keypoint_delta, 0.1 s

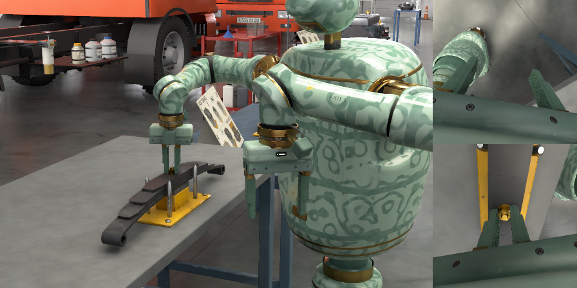R -122 501 1686, -1 100 -1, 100 1 -9, 17. L 105 391 1066, 1 100 1, -99 1 -16, 79. Base. Camera 619, 0 25 97, 100 0 0

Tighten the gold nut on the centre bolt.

R498500502517501503481501497 L499500501501500499501500499 B500500500
